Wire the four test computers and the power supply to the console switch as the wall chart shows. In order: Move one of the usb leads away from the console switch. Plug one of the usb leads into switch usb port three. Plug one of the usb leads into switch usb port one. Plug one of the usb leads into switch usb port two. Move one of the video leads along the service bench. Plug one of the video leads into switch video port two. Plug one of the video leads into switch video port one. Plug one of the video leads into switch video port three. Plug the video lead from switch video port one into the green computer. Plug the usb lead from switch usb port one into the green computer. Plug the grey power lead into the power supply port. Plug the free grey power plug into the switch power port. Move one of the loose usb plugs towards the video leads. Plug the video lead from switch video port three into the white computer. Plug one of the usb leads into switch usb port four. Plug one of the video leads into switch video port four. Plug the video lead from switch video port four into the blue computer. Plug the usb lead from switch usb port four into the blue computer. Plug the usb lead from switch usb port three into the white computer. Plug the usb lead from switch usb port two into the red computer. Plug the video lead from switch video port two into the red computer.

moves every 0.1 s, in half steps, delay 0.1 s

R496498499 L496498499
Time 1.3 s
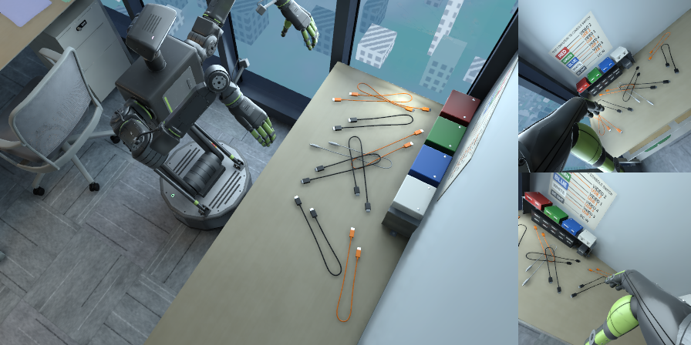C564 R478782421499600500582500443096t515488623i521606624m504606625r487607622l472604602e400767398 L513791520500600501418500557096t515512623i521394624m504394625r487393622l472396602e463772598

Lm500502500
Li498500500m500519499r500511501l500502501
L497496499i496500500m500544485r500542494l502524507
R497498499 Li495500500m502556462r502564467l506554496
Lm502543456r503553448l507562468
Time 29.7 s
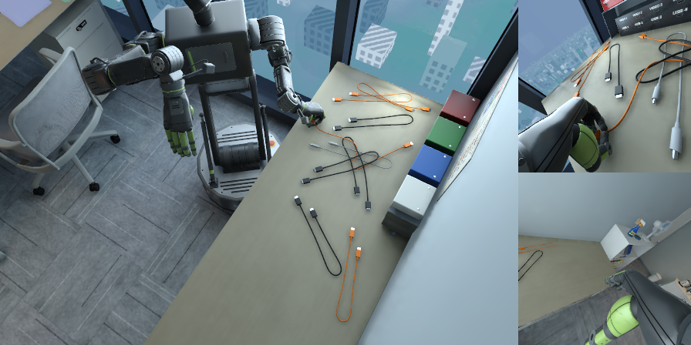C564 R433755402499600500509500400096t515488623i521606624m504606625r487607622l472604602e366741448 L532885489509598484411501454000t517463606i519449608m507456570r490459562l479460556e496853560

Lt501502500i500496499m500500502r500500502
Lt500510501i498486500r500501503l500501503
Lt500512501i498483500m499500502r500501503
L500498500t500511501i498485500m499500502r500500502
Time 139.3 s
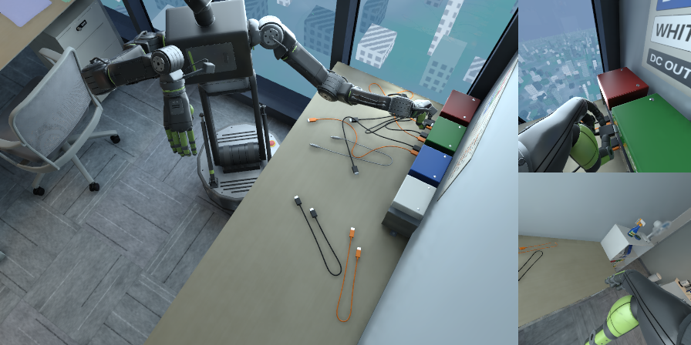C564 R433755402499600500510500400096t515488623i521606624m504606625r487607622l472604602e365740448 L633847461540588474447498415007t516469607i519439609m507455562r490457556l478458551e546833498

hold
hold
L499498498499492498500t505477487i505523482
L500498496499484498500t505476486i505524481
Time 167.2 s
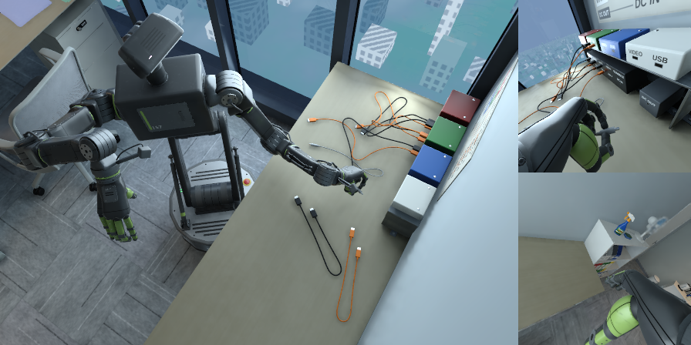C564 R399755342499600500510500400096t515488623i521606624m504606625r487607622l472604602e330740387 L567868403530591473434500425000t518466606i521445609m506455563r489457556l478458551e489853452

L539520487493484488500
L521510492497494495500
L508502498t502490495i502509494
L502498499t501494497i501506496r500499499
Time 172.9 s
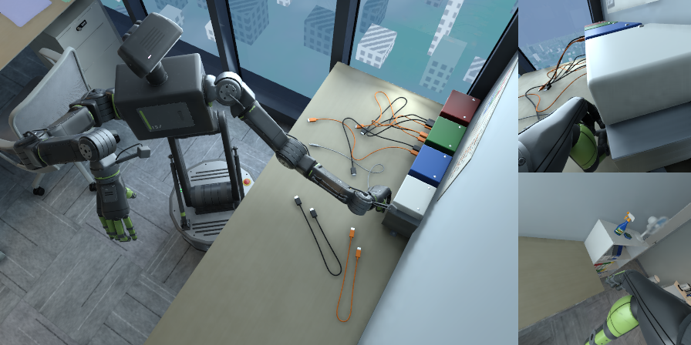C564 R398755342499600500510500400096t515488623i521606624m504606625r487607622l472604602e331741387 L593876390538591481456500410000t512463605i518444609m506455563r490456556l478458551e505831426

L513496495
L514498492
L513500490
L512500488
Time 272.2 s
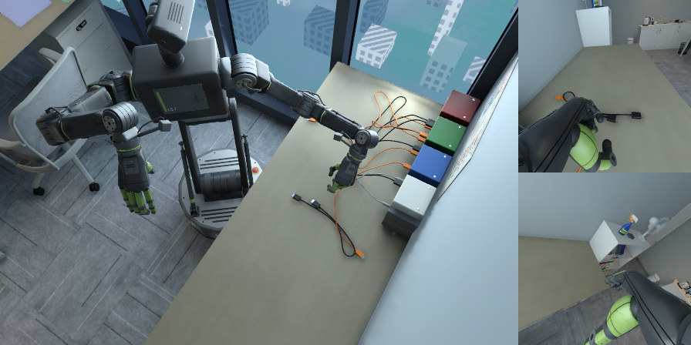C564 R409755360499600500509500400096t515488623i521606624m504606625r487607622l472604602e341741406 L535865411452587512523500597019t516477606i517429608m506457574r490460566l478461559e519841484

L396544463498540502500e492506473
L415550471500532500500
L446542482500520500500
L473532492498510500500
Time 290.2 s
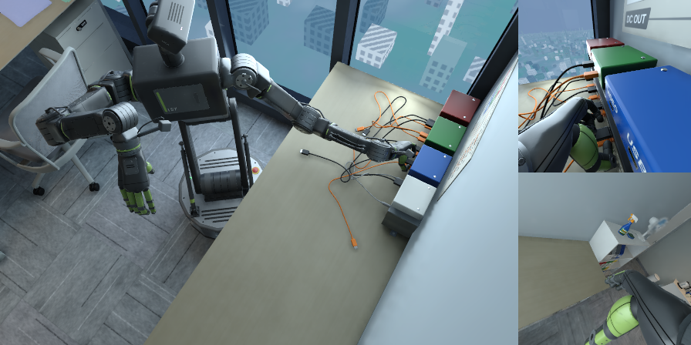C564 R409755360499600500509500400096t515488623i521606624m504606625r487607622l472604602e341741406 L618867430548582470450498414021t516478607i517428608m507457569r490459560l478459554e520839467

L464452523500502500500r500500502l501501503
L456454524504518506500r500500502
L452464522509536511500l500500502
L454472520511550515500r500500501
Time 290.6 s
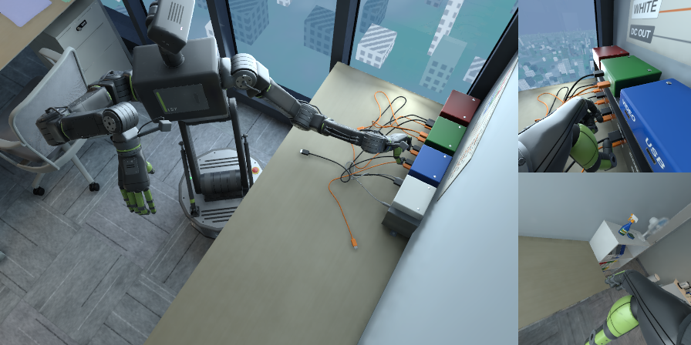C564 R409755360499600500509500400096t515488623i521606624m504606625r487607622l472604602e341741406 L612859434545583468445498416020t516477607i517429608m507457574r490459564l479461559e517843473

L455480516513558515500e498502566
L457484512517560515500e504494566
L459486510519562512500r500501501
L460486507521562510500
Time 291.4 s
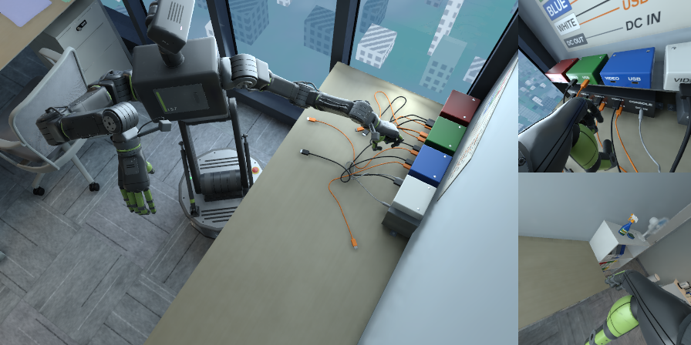C564 R409755360499600500509500400096t515488623i521606624m504606625r487607622l472604602e341741406 L592854439503597474401500488019t516477607i517429608m507457574r490460566l479461560e517841498

L455494508518562498500
L449494508516564497500
L443498509512564495500
L435500512508564495500
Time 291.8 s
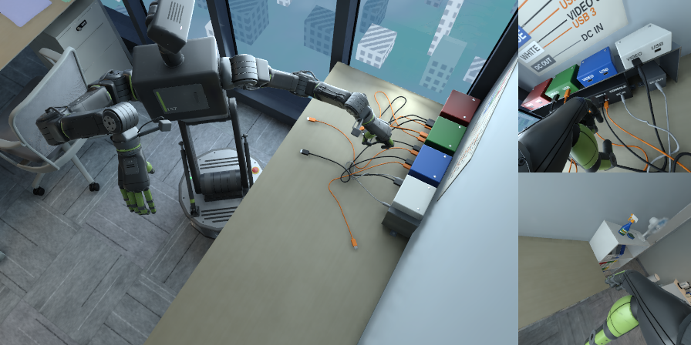C564 R409755360499600500509500400096t515488623i521606624m504606625r487607622l472604602e341741406 L582853440497599489406501534019t516477607i517429608m507457574r490460566l479461560e516837508

L429504512504564498500
L423508513500566502500
L415512513497564506500
L407516514491562513500
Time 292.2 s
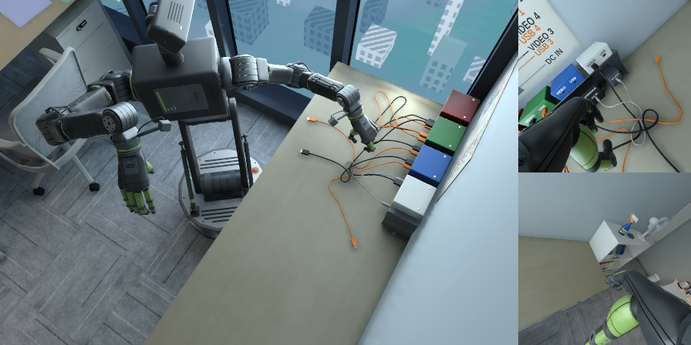C564 R409755360499600500509500400096t515488623i521606624m504606625r487607622l472604602e341741406 L567855443496600495433501575019t516477607i517429608m507457574r490460566l479461560e511837519

L399520515490560519500
L389526517490558525500
L385530518493556531500
L381538516495556537500
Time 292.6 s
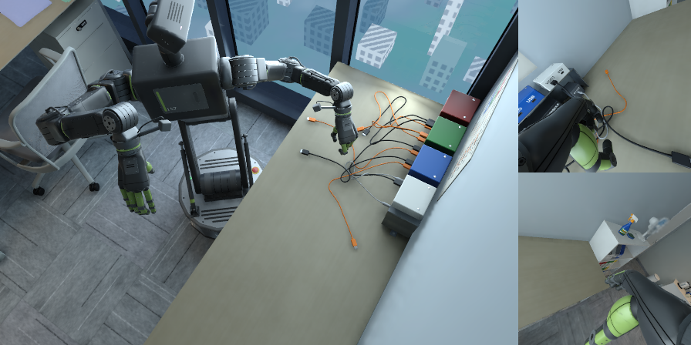C564 R409755360499600500509500400096t515488623i521606624m504606625r487607622l472604602e341741406 L545859446482598494473501596019t516477607i517429608m507457574r490460566l479461560e503837526

L385546516499554536500
L395556515501548534500
L413560513502538528500
L445550509504524518500
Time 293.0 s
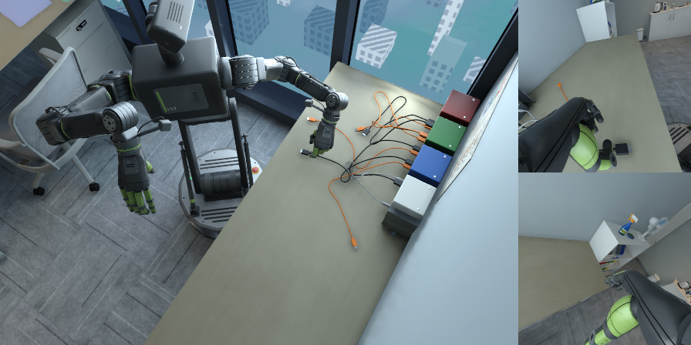C564 R409755360499600500509500400096t515488623i521606624m504606625r487607622l472604602e341741406 L520869450458591504512501599019t516477607i517429608m507457574r490460566l479461560e499838528

L474534504503512508500
L490518503
L496508502
hold
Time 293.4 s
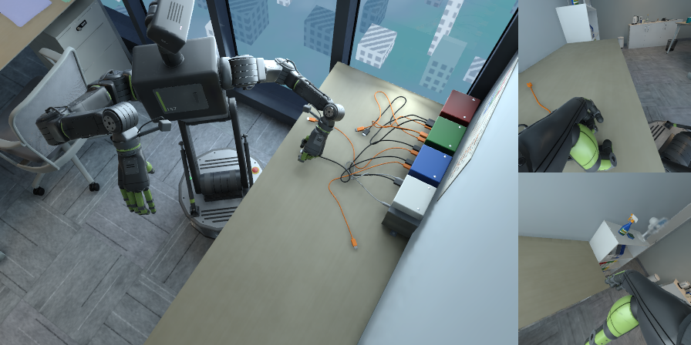C564 R409755360499600500509500400096t515488623i521606624m504606625r487607622l472604602e341741406 L513877451452587511523501597019t516477607i517429608m507457574r490460566l479461560e497840527

hold
L498498500
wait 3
L508486503500504502500
L519478506500506502500
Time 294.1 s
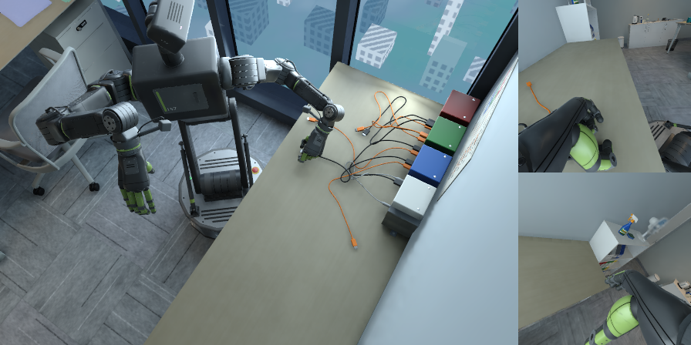C564 R409755360499600500509500400096t515488623i521606624m504606625r487607622l472604602e341741406 L513877451452587511523500597019t516477607i517429608m507457574r490460566l479461560e497840526

L527488510500508500500
L527508512500510500500
L519520508
L504522504502502500500
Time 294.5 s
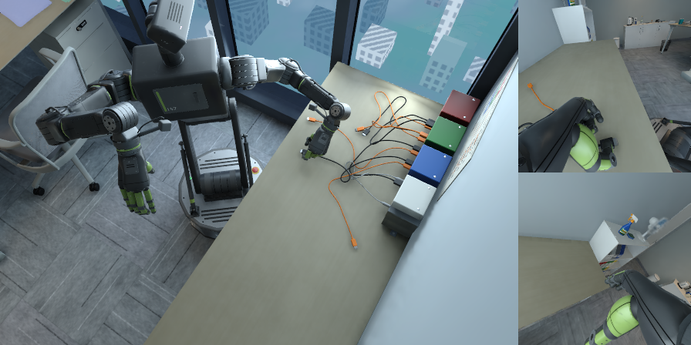C564 R409755360499600500509500400096t515488623i521606624m504606625r487607622l472604602e341741406 L518876453452587514529500596019t516477607i517429608m507457574r490460566l479461560e502838525

L498516500
L498506500500500500500
hold
hold
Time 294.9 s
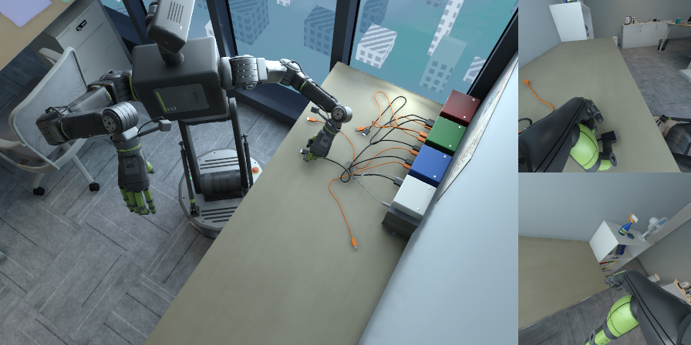C564 R409755360499600500509500400096t515488623i521606624m504606625r487607622l472604602e341741406 L519880453452586515530500595019t516477607i517429608m507457574r490460566l479461560e503839524

hold
L499504506500508500500
L499510510500512500500
L499514508500510498500
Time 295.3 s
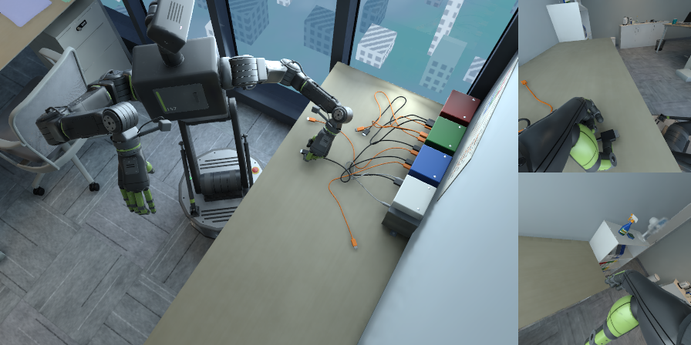C564 R409755360499600500509500400096t515488623i521606624m504606625r487607622l472604602e341741406 L519881454452586517533500594019t516477607i517429608m507457574r490460566l479461560e503839524

L498514504500506498500
L498514502
L498516502
L496514502
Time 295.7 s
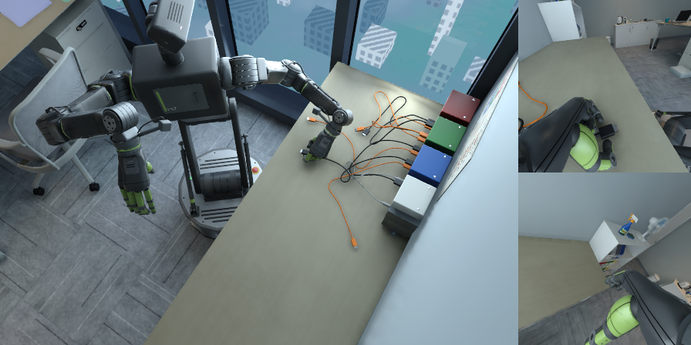C564 R409755360499600500509500400096t515488623i521606624m504606625r487607622l472604602e341741406 L519884454454587519537500593019t516477607i517429608m507457574r490460566l479461560e504839523

L498508500
L498504500
hold
hold
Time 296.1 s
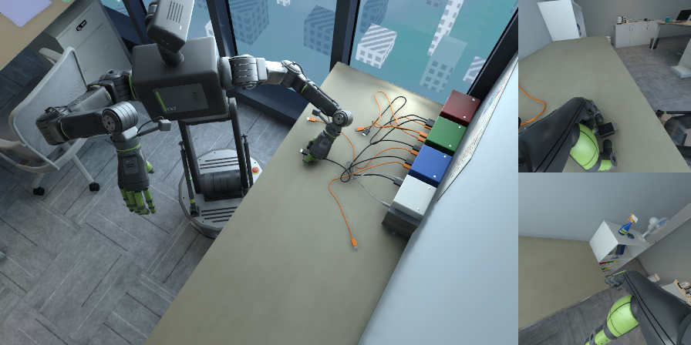C564 R409755360499600500509500400096t515488623i521606624m504606625r487607622l472604602e341741406 L519886454454587518537500593020t517478606i517429607m507457574r490460566l479461560e504839522

hold
L498498500t500495500i500504501
L498494500500502500500
Li500505501
Lt500498500i500505500
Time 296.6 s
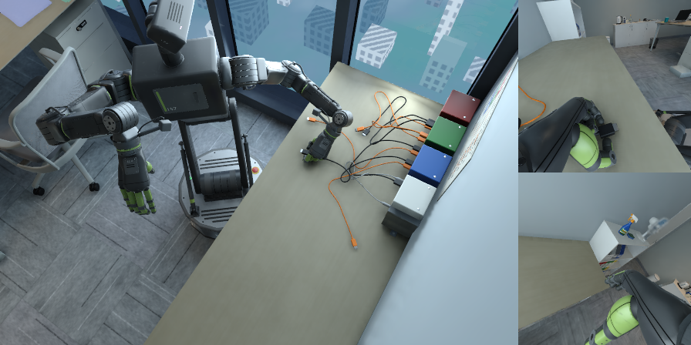C564 R409755360499600500509500400096t515488623i521606624m504606625r487607622l472604602e341741406 L519885454454587519538500593014t517474606i517433608m507457574r490460566l479461560e504839522

Lt500498500i500505500
Lt500503500i501506500
Li501505500
Li501506500
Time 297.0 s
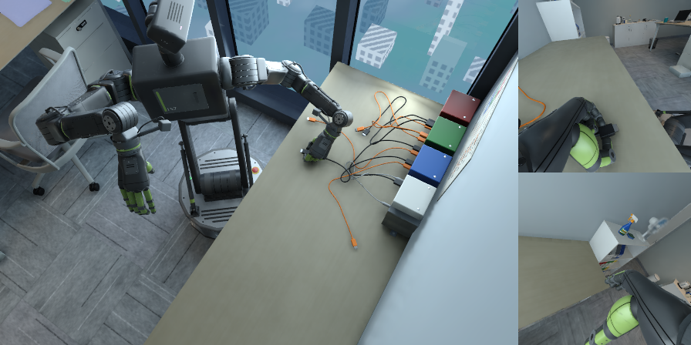C564 R409755360499600500509500400096t515488623i521606624m504606625r487607622l472604602e341741406 L519885454454587519538500593011t517473606i518439608m507457574r490460566l479461560e504839522

Li501506500
Li501506500
Lt500498500i500501499
Lt500495499i500502498m500500499r500499498l500500499
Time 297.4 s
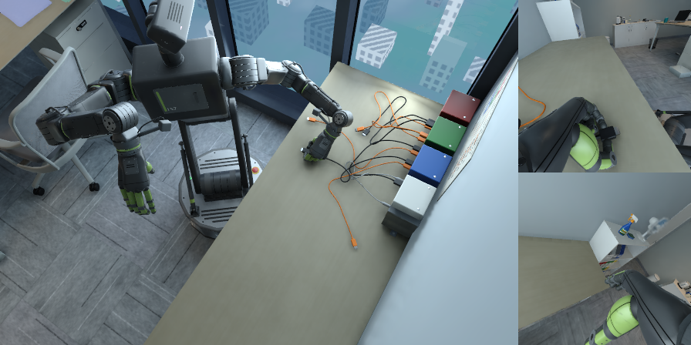C564 R409755360499600500509500400096t515488623i521606624m504606625r487607622l472604602e341741406 L519885454454587519538500593011t517476607i519444609m507457574r490460566l479461560e504839522

L498494502t501492498i501505496m500500497r500500497l501500497
L498480500t501488495i502511492
L500460500500496500500t501483492i504518487m500500497r500500497
L518434498500478500500m500500497r500500497l501500497
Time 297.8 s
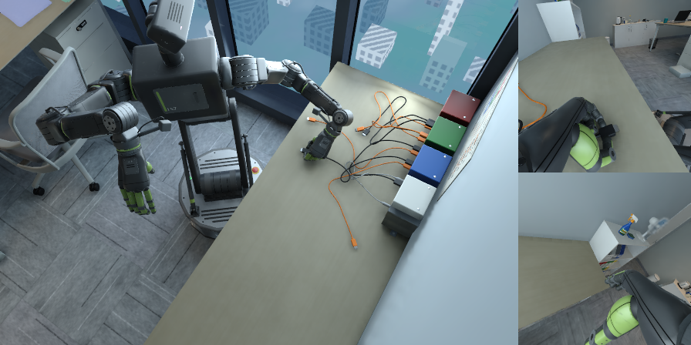C564 R409755360499600500509500400096t515488623i521606624m504606625r487607622l472604602e341741406 L519883454454587519537500593007t518471607i518441609m507457571r490460564l479461557e504839523

L536414497500460500500t501483490i505522485m500500497
L548410494500446500500m500500497r500500497
L554416495500438500500t500483490i505522486m500500497r500500497l500500498
L556418495500432500500
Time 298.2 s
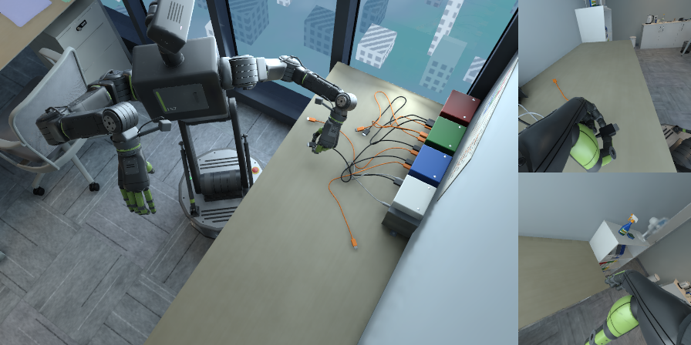C564 R409755360499600500509500400096t515488623i521606624m504606625r487607622l472604602e341741406 L527866453450587504507500600007t519471608i518441609m507456568r490460560l479461555e503836526

L556420493500432500500m500500497r500499497l500499498
L556426493500434498500
L556430493500434498500
L556436493500434500500i505522485m500499498r500499499l500499499e500502500
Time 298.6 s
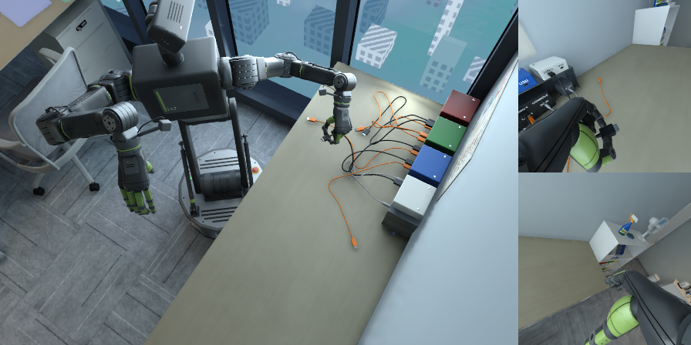C564 R409755360499600500509500400096t515488623i521606624m504606625r487607622l472604602e341741406 L540849450455587479458500591007t519471608i518441610m507456565r490459557l479460552e501835530

L556442493500434500500
L554450493498434498500
L552458494500434498500t499483489m500499499r499499499l500499499
L552468494500434500500
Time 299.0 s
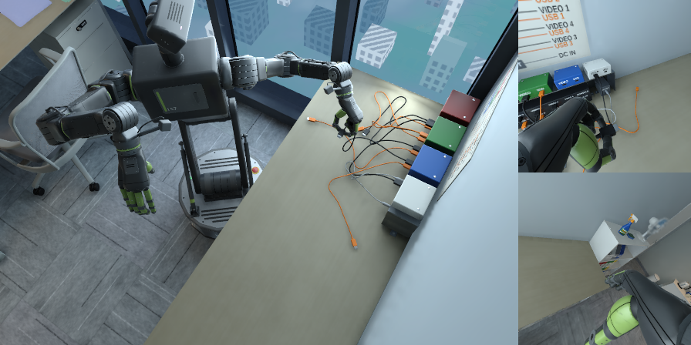C564 R409755360499600500509500400096t515488623i521606624m504606625r487607622l472604602e341741406 L553838448471587460420500559007t519471608i518441610m507455563r490459557l479459551e502835529

L551476492500436500500
L549484492500440498500
L547490492500442498500
L546498494500442500500
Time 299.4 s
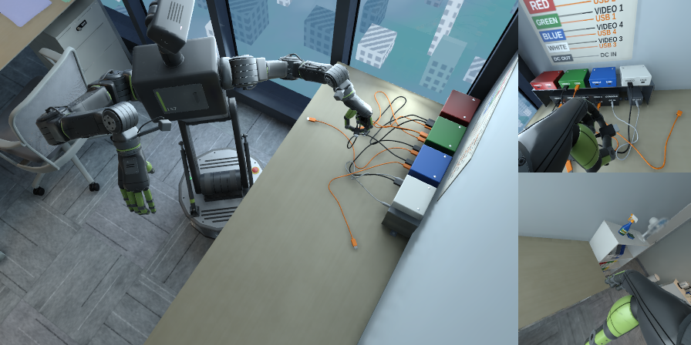C564 R409755360499600500509500400096t515488623i521606624m504606625r487607622l472604602e341741406 L565834446492587451401500517008t518470608i518441610m507455562r490458556l478458551e506835526

L546502494502442500500
L545508492502440498500
L547514492502438498500
L553520491502436498500
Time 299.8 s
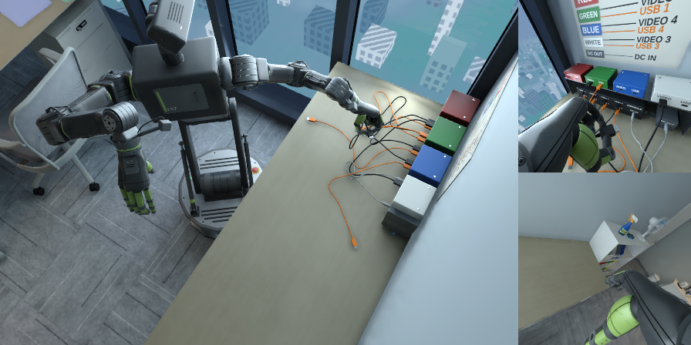C564 R409755360499600500509500400096t515488623i521606624m504606625r487607622l472604602e341741406 L577835444513587452404500473008t518470608i518441610m507455562r490458556l478458551e512836518

L557522489500434498500
L561524487500436500500e548486430
L561524485502440500500e548478428
L557522485502450498500e540478432
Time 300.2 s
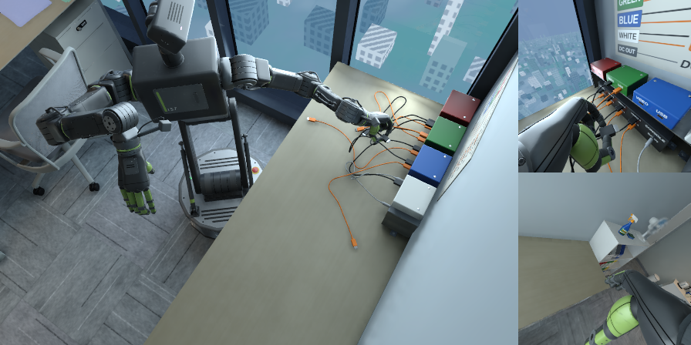C564 R409755360499600500509500400096t515488623i521606624m504606625r487607622l472604602e341741406 L591841442533587463427499432008t518470608i518441610m507455562r490458556l478458551e521835504

L549518484500462498500
L533514489500478500500
L518506494500492500500
L508502497
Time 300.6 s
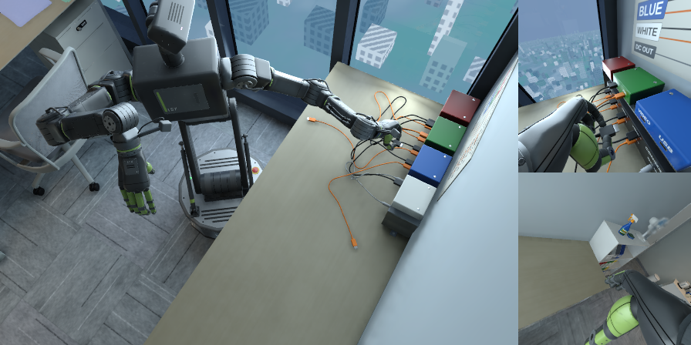C564 R409755360499600500509500400096t515488623i521606624m504606625r487607622l472604602e341741406 L601845439541587473445500416008t518470608i518441610m507455562r490458556l478458551e528831492

hold
L498498500
hold
hold
hold
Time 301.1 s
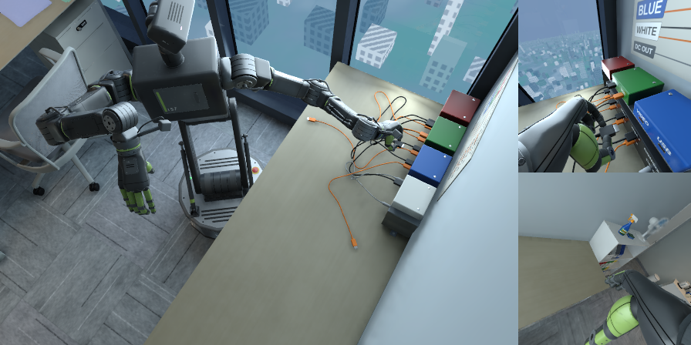C564 R409755360499600500509500400096t515488623i521606624m504606625r487607622l472604602e341741406 L602845438542587473445500416008t518470608i518441610m507455562r490458556l478458551e528831491

Lt499483490i505523484r500499500
hold
hold
hold
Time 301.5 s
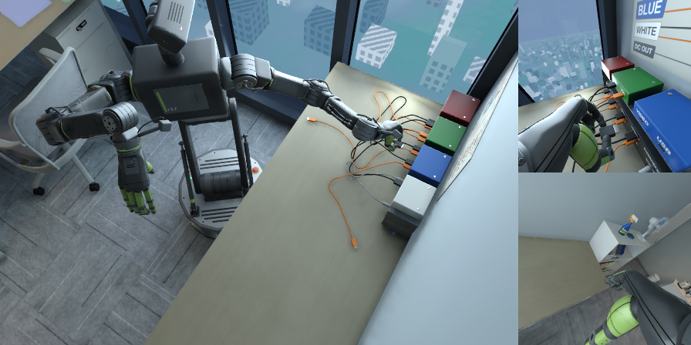C564 R409755360499600500509500400096t515488623i521606624m504606625r487607622l472604602e341741406 L602845438542587473445500417008t516470608i518441610m507455562r490457556l478458551e528831491

hold
hold
hold
hold
L513500493500496500500
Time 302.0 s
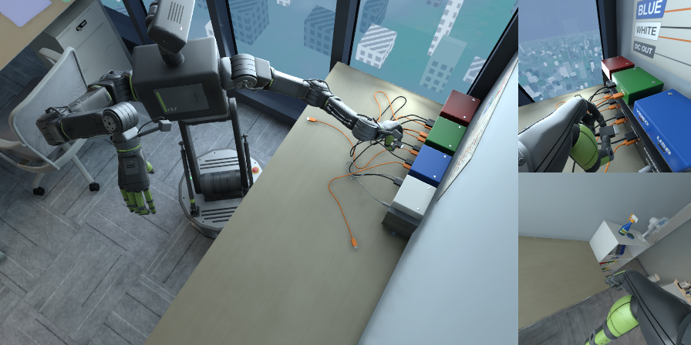C564 R409755360499600500509500400096t515488623i521606624m504606625r487607622l472604602e341741406 L602845438542587473445500417007t516470608i518441611m507455562r490457556l478458551e528831491

L529504486
L535504483498496502500
L533504481
L525500486
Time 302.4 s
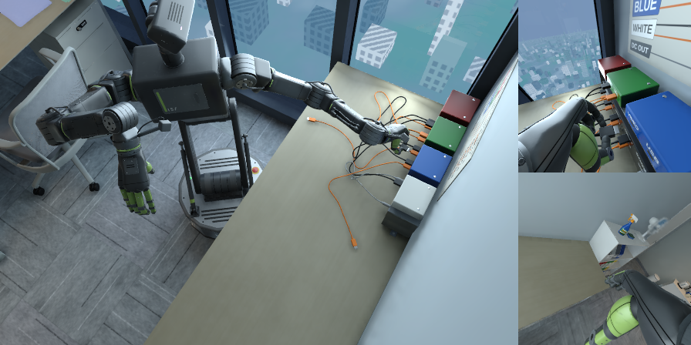C564 R409755360499600500509500400096t515488623i521606624m504606625r487607622l472604602e341741406 L608847435541587473447499415007t516470608i518441611m507455562r490457556l478458551e531828486

L519496490
L511496493
L508496495
hold
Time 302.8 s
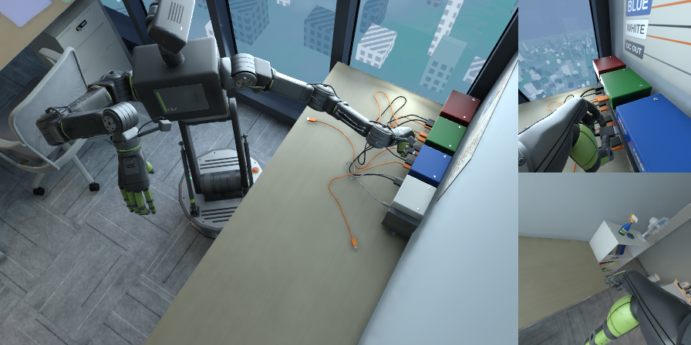C564 R409755360499600500509500400096t515488623i521606624m504606625r487607622l472604602e341741406 L612847432541587473447499415007t516470608i518441611m507455562r490457556l478458551e532826482

L500496500
hold
hold
hold
L500498502498496498500
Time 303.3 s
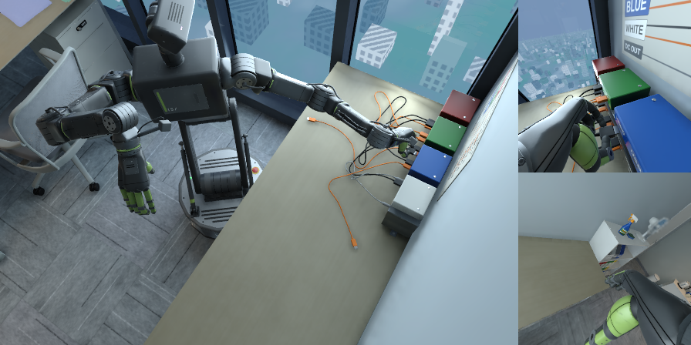C564 R409755360499600500509500400096t515488623i521606624m504606625r487607622l472604602e341741406 L613847431541587473447499415007t516470608i518441611m507455562r490457556l478458551e533825481

L502498504496494498500
L502498502
L502496500
L502496500
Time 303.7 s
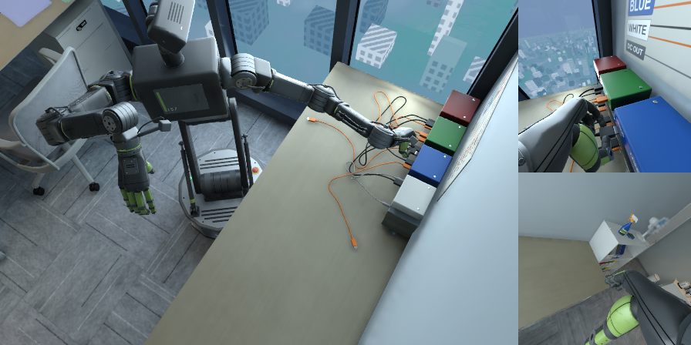C564 R409755360499600500509500400096t515488623i521606624m504606625r487607622l472604602e341741406 L614847432542586473450497414007t516470608i518441611m507455562r490457556l478458551e533826480

L504496500
L504496498
L504496498
L502498498
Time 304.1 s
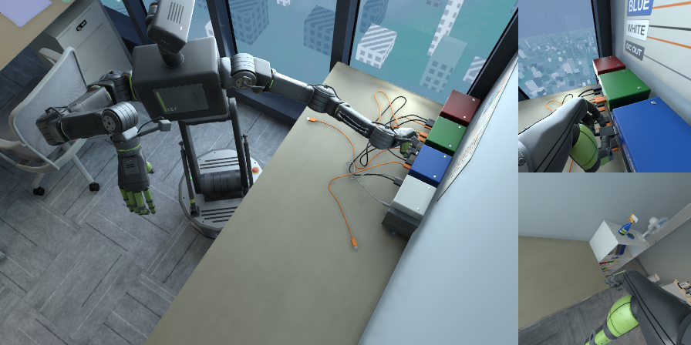C564 R409755360499600500509500400096t515488623i521606624m504606625r487607622l472604602e341741406 L615847431542586473450498414007t515470608i518440611m507455562r490457556l478458551e533825479

hold
Lt503484490i505523482
hold
L500498500500498500500t504481489i506526479
L500498496500490500500t504479487i506528477e507488485
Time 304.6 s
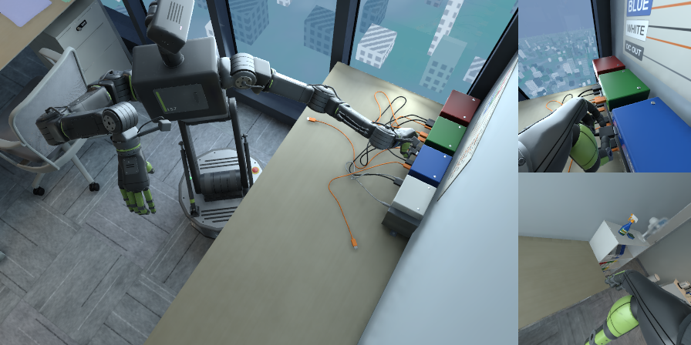C564 R409755360499600500509500400096t515488623i521606624m504606625r487607622l472604602e341741406 L615847431543586473450498414007t515470608i518440611m507455562r490457556l478458551e533825479

L499496494500482500500i506528476
L503496494500484500500
L507496493500490498500
L509496493500494498500
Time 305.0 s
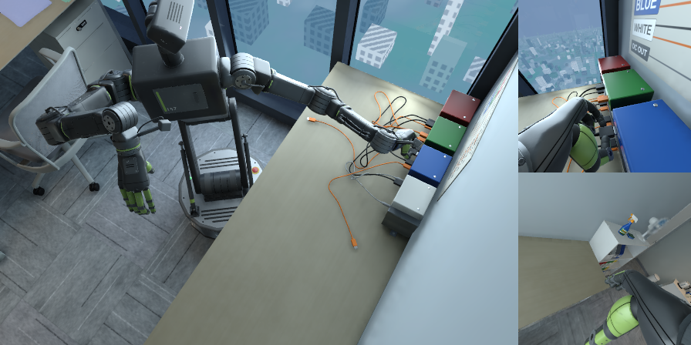C564 R409755360499600500509500400096t515488623i521606624m504606625r487607622l472604602e341741406 L615847430545587477458498409007t515470608i518440611m507455562r490457556l478458551e534823475

L511496493500496500500t505479487i506528477
L515496491500496500500
L515498491
L513496491t506478486i506527479
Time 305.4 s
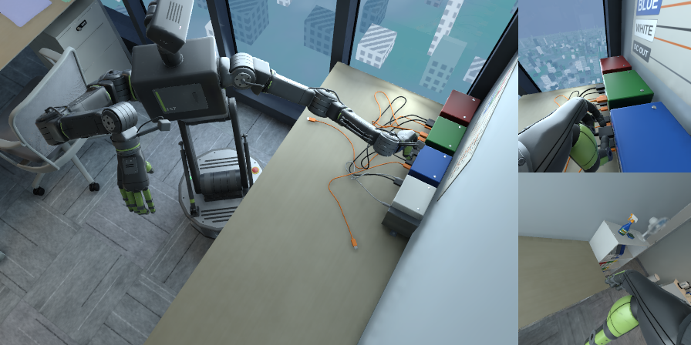C564 R409755360499600500509500400096t515488623i521606624m504606625r487607622l472604602e341741406 L616847429545587480462498408007t514469607i518440611m507455562r490457556l478458551e534821471

L515498491
hold
L513498493
hold
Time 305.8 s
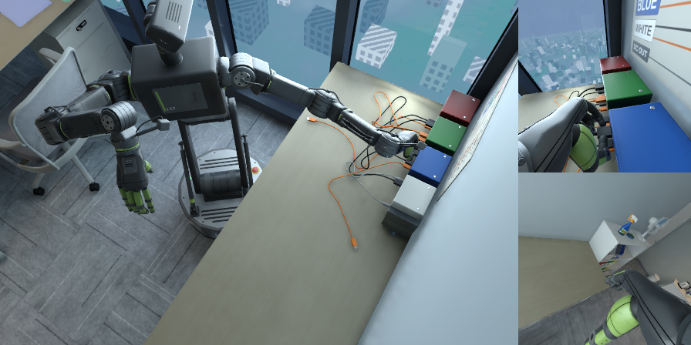C564 R408755360500600500509500400096t515488623i521606624m504606625r487607622l472604602e341741406 L617847429546587480462498407006t511468606i518439611m507455562r490457556l478458551e535821470

hold
L508498497t504489495i503517491
L504498500t501500500i500501500
L504498500t500502500i499498500
L502498500t500505500i496495500
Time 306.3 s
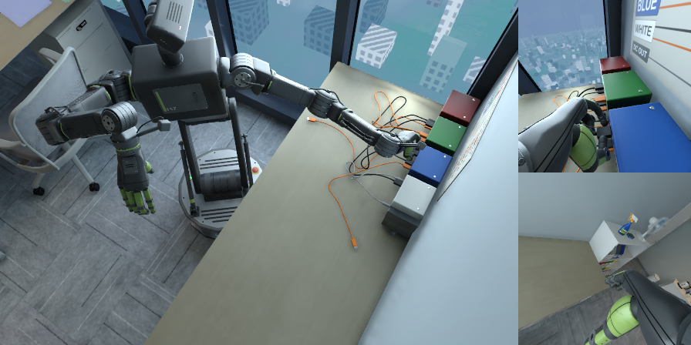C564 R409755360499600500509500400096t515488623i521606624m504606625r487607622l472604602e341741406 L617847429546586479462498407006t511468606i521439611m507455562r490457556l478458551e534821471

Lt501509499i498488498m500501503r500501502l500501501
L494494504t503511500i498490497m500501506r500501504l501502505
L489484507t505504500i499495497l500501504
L483474511t504499501i499501499m500500506r500501506l501502504
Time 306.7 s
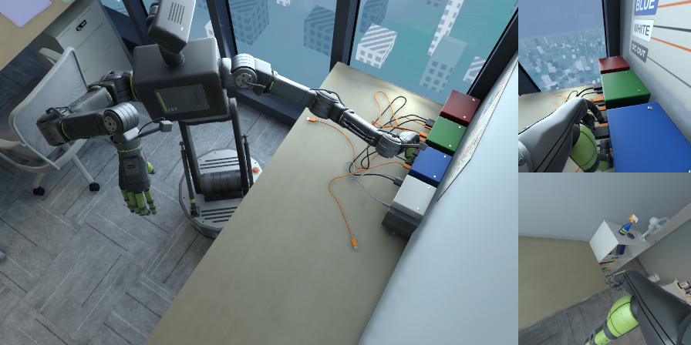C564 R409755360499600500509500400096t515488623i521606624m504606625r487607622l472604602e341741406 L617847428546586479462498407021t513478606i517428609m507456566r490458559l478460553e535821471

L471460518t503497500m499500506r500501505l500501504
L458452522500502500500i500502500r500501505l501501504
L441464511500506500500m500501503r500500502
L425484496500512500500r500500502
